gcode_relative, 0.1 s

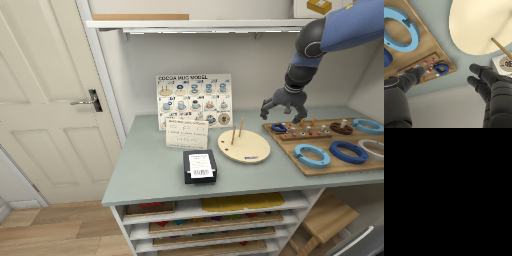R 549 -657 162, 31 -35 -89, 78 63 3, 97, tips 0 -63 178, 15 57 178, -15 56 178. Base. Head -24 33. Camera 133 -44 524, 76 -34 -55, -41 -91 0

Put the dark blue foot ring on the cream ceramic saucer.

G91 G1 X10.1 Y17.8 Z1.5 A-0.2 B-0.6 C8.8 S98.9
